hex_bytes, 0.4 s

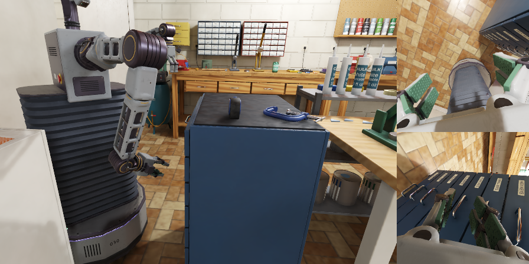R -164 491 905, 49 50 72, 46 -84 27, 40. L -183 105 1406, 0 100 0, 64 0 -77, 112. Camera 1091, 1 33 94, 100 -2 0

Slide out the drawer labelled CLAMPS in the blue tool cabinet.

6C357FB5B70C5ED9FAA43800800800800800800000
